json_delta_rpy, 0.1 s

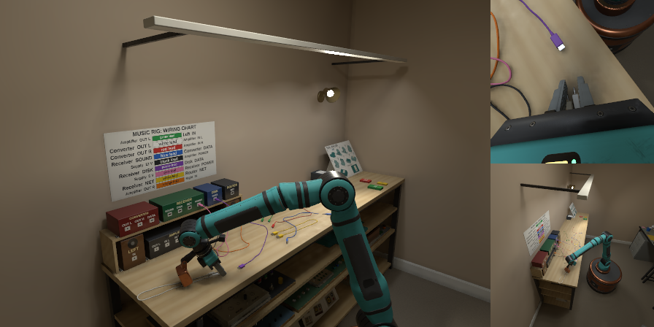R 617 267 17, -27 -45 -85, -85 53 0, 21. Camera -100 1122 733, 55 -80 -24, -82 -57 -1

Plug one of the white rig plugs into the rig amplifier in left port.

{"arm": {"position": {"x": 3.7, "y": 5.5, "z": -0.4}}}
